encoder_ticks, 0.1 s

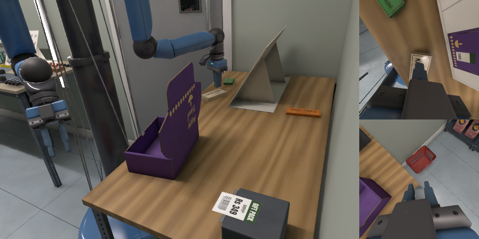R joints -12 -16 120 -6 -68 11, 457 -161 155, 58 2 -81, 3 -100 0, 28. L joints 89 -7 101 0 -94 6, 84 529 55, 0 0 -100, 100 9 0, 0. Torso joints 813. Base. Camera 1115 -64 513, -83 31 -47, 39 91 -10
1916,1863,3410,1976,1271,2168,28,3063,1969,3198,2049,979,2116,0,813,0,0,2048

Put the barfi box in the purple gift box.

1917,1863,3410,1977,1272,2167,28,3058,1953,3212,2048,981,2130,40,812,0,0,2048
